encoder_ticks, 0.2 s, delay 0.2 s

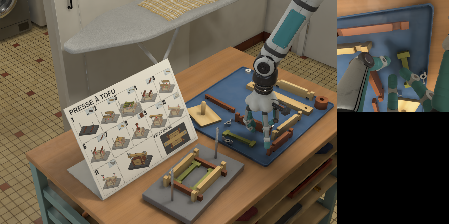R joints -10 44 114 0 22 -10, 515 80 71, 0 0 -100, 94 35 0, 25, tips 0 -21 147, 113 -36 129, 12 17 147, -12 17 147, -113 -36 129. Torso joints 888. Base. Camera 15 1333 1086, 46 -67 -59, -82 -57 -1
1934,2544,3349,2043,2298,1932,25,0,-21,147,113,-36,129,12,17,147,-12,17,147,-113,-36,129,888,0,0,2048

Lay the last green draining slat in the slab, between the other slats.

1930,2563,3307,2046,2318,2359,25,0,-20,147,113,-36,129,12,17,147,-12,16,147,-113,-36,129,888,0,0,2048
